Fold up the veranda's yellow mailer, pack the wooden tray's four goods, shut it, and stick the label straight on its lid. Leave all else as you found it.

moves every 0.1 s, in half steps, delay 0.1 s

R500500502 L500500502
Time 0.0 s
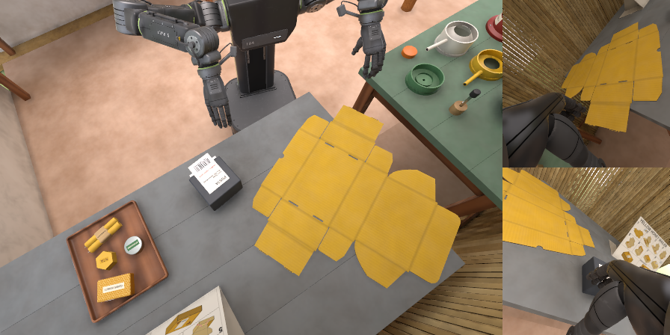C567 R471664366500600500523500403081t513490603i518589604m503590605r489590602l476588586e404630432 L578659401500600500477500597081t513510603i518411604m503410605r489410602l476412586e615625487

R500498502 L500498502
R500490502e500490500 L500490502e500490500
R500480502e500480500 L500480502e500480500
R500468502e500468500 L500468502e500468500
R500458502e500458500 L500460502e500458500
R498448502e500450500 L498448502e500450500
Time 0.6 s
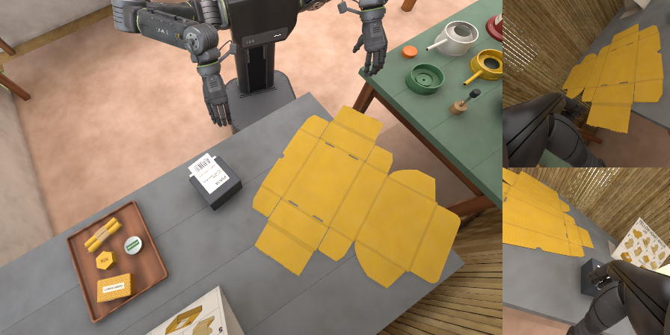C567 R471661366500600500523500403081t513490603i518589604m503590605r489590602l476588586e404627432 L578656401500600500477500597081t513510603i518411604m503410605r489410602l476412586e614623487

R498438502e500446502 L498438502e498446500
R498440502e502446502 L498438502e498446500
R500444502e502448500 L500444502e500448500
R500446502e500448500 L500446502e500448500
R500450502e500448500 L500450502e502448500
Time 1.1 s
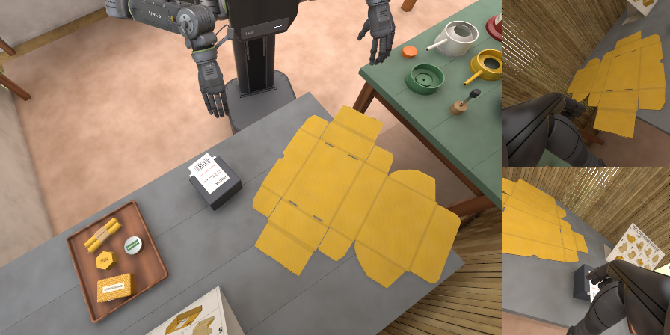C567 R471648366500600500523500403081t513490603i518589604m503590605r489590602l476588586e404616432 L578644401500600500477500597081t513510603i518411604m503410605r489410602l476412586e614611487

R500448502e500448500 L500450504e500448500
R500448504e500448500 L500450504e500448500
R500448504e500450500 L500450502e500448500
R500448502e500448500 L500448502e500448500
R500450502e500448500 L498448502e500448500
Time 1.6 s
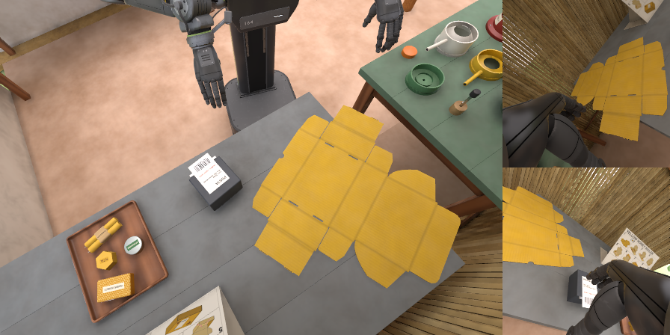C567 R471637366500600500523500403081t513490603i518589604m503590605r489590602l476588586e404605432 L578633401500600500477500597081t513510603i518411604m503410605r489410602l476412586e614600487

R500448502e500448500 L498448502e500448500
R500450502e500450500 L500450502e500448500
R500448502e500450500 L500448502e500450500
R500450502e500450500 L500450502e500450500
R500450502e500450500 L500450502e500450500
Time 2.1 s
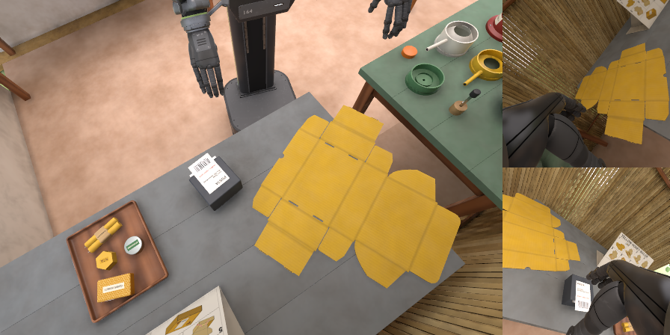C567 R471626366500600500523500403081t513490603i518589604m503590605r489590602l476588586e404594432 L578621401500600500477500597081t513510603i518411604m503410605r489410602l476412586e614589487

R498450502e500450500 L500450504e500450500
R498450502e500450500 L500450504e500450500
R500450504e498450500 L498450502e500450500
R500450504e500450500 L498450502e500450500
R500452504e500450500 L500452502e500450500
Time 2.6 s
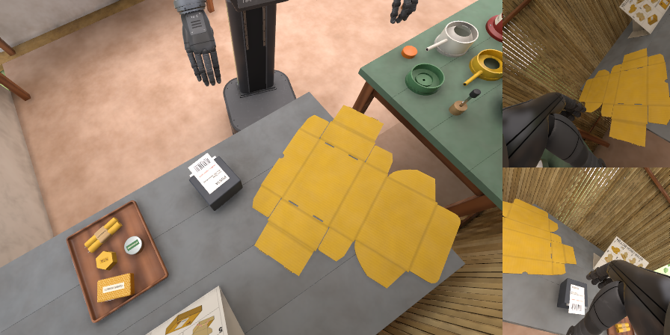C567 R471615366500600500523500403081t513490603i518589604m503590605r489590602l476588586e404583432 L578610401500600500477500597081t513510603i518411604m503410605r489410602l476412586e614578487

R500450502e500450500 L500450502e500450500
R500450502e500450500 L500452502e500450500
R500452502e500450500 L500454504e502452500
R498460502e498452500 L500460504e502452500
R498470502e498462500 L500470504e502462500
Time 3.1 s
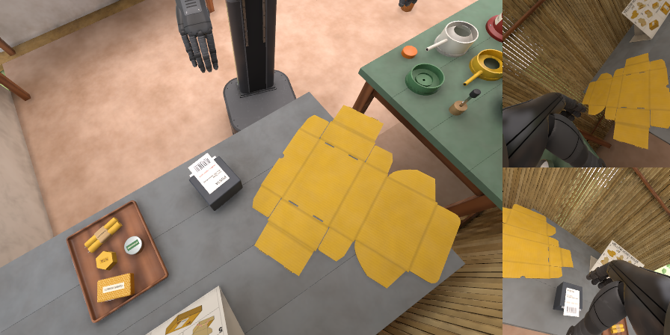C567 R471604366500600500523500403081t513490603i518589604m503590605r489590602l476588586e404572432 L578600401500600500477500597081t513510603i518411604m503410605r489410602l476412586e614567487

R500482502e498476500 L500482502e502476500
hold
R500498502
hold
hold
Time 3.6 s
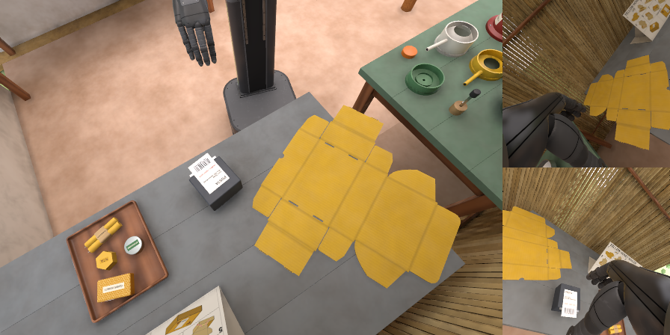C567 R471600366500600500523500403081t513490603i518589604m503590605r489590602l476588586e404567431 L578596401500600500477500597081t513510603i518411604m503410605r489410602l476412586e615562487

hold
B502497503
B506490509
B510483516
R494502498 B515477522
B519471527
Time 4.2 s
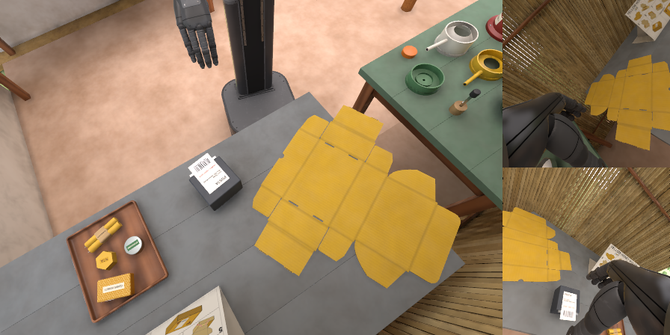C567 R472600363500600500526500403081t513490603i518589604m503590605r489590602l476588586e402567426 L578596400500600500475500597081t513510603i518411604m503410605r489410602l476412586e612562487

B523464533
B526459539
B530455543
L496500500 B533451547
B535447550
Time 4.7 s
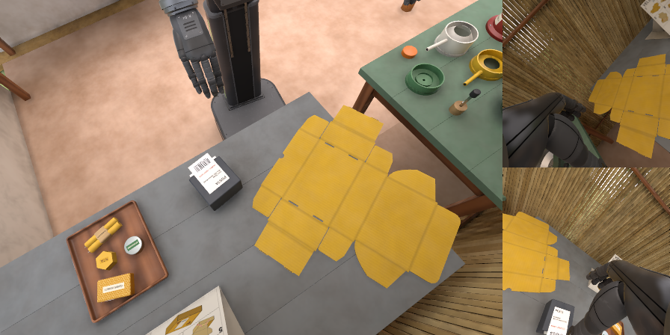C567 R475600343500600500538500407081t513490603i518589604m503590605r489590602l476588586e398567396 L575596394500600500462500593081t513510603i518411604m503410605r489410602l476412586e597562484

B537445553
B539443555
B540441556
B540441557
B539442557
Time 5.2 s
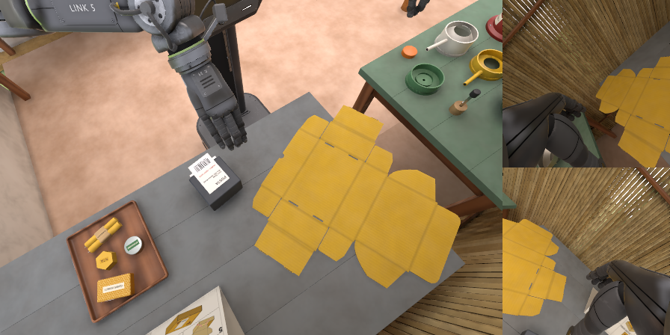C567 R485600313500600500556500417081t513490603i518589604m503590605r489590602l476588586e398567350 L572596383500600500444500583081t513510603i518411604m503410605r489410602l476412586e576562476

B538443555
B537444553
B536447551
B533450547
B530454543
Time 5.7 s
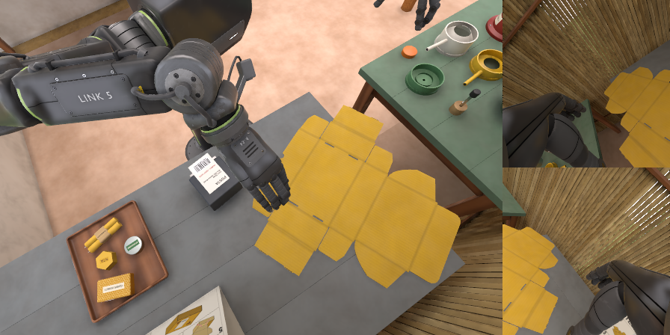C567 R501600286500600500572500430081t513490603i518589604m503590605r489590602l476588586e409567305 L572596372500600500428500570081t513510603i518411604m503410605r489410602l476412586e557562464

B527459539
B523464534
B519470529
B515476523
B511483516
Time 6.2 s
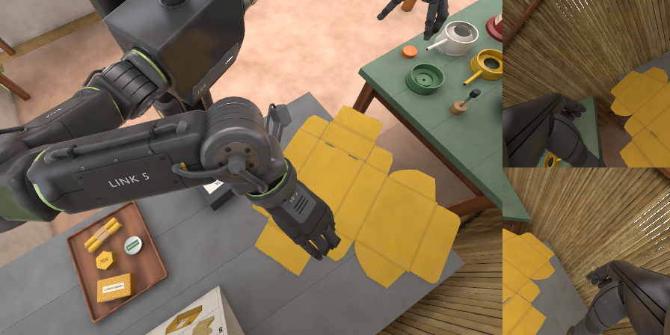C567 R515600269500600500581500441081t513490603i518589604m503590605r489590602l476588586e421567275 L573596365500600500419500559081t513510603i518411604m503410605r489410602l476412586e545562454

B507490510
hold
hold
hold
hold
